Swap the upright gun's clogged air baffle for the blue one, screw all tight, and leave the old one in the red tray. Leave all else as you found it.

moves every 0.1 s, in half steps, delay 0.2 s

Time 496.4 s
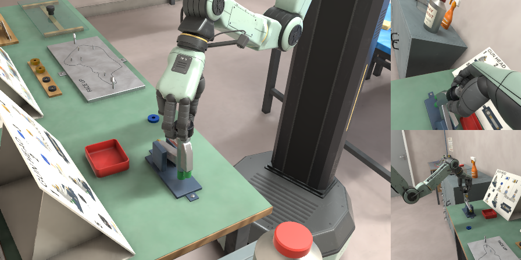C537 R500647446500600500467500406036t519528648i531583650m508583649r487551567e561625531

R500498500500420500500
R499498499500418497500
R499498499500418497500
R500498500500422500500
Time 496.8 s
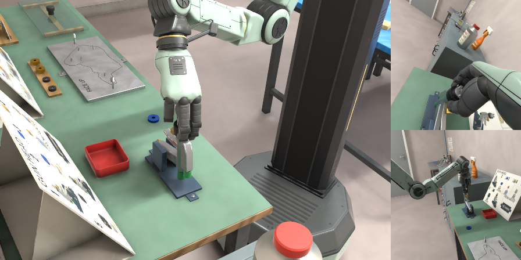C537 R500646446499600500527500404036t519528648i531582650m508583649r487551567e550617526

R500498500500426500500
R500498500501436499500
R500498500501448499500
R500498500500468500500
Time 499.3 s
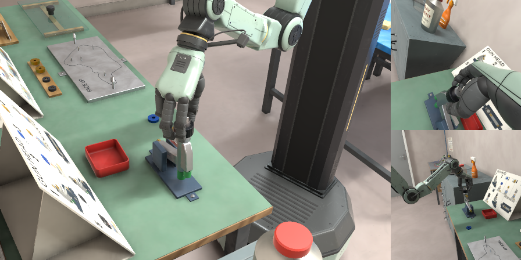C537 R500646446501600500451500413048t519523648i531589650m508590650r487548579e563626531

R500502500503574503500
R500500500503576503500
R501500499503576500500
R501502499503576500500
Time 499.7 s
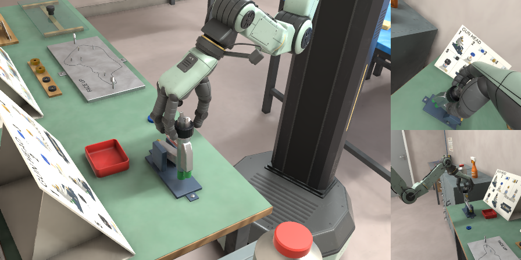C537 R500646446501600499412500453048t519523648i531589650m508590650r487548579e569626528

R500500497503578500500
R500500497503582500500
R500500497503578500500
R501500499503568500500
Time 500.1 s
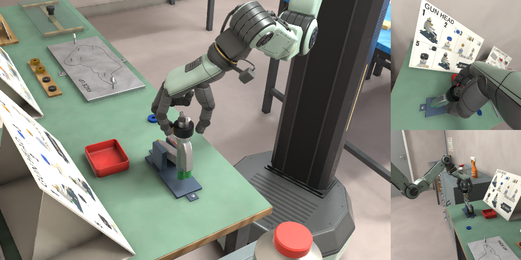C537 R500646446500600499401501511048t519523649i531589650m508590650r487548580e569621518

R501498501504550499500
R500498500504524499500
hold
hold
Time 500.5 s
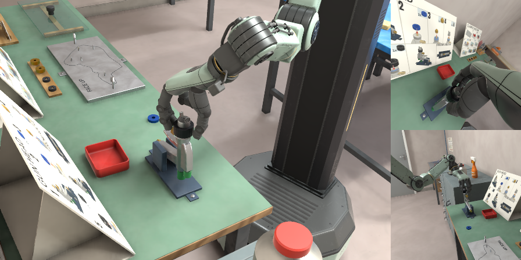C537 R500646446500600499419500558048t519523649i531589650m508590650r487548580e566612506

Rt500501500i499497500m500499500
R500500500500498500500t500505500i499494500m500495500
Ri500494500
Rt500504500i500494500m500495500
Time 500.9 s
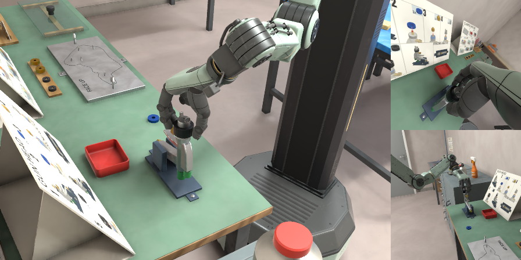C537 R500646446500600500420500560047t519523649i531589650m508590650r487548580e565611505

Rt500504500i500499499m500495500
R501500501500494500500t500499500i500498499m500499500
R503500500500474500500t500507499i499494499m500498499r500501499
R501500499500454500500t501513498i499491499m500495498r500500496
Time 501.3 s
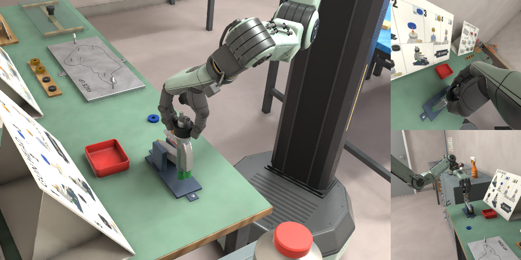C537 R500646446500600500420500560038t520527649i531584650m508584650r487548580e565611505

R500500500499434499500t501514497i499491498m500494498
R500500500499422499500t501515497i499490498m500493498r500500496
R500500500499420501500t501517495i499489497m500492497r500500497
R500500500499420501500r500500497
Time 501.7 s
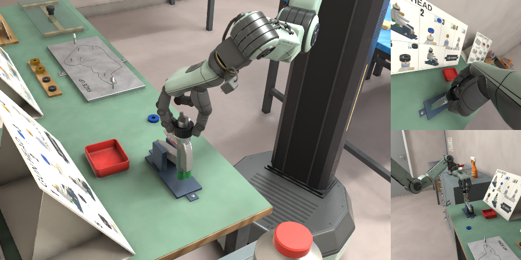C537 R500646446501600500405500530036t520528649i531583650m508584650r487548576e568618512

R500500500500422500500t501517496r500501497
R501500501499426499500r500501497
R501498501499426499500
R500500500499426499500t502518496r500501497
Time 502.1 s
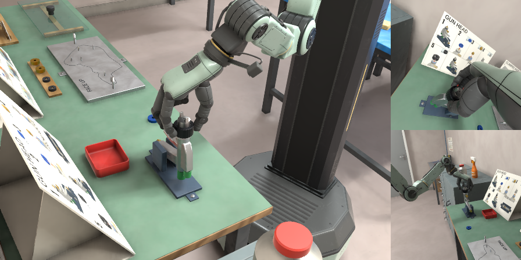C537 R500646446500600501405500469036t519528648i531582650m508583649r487549572e570625525

R500500500499426499500
R501498501499426499500
R500498500499426499500r500502499
R500500500500426500500
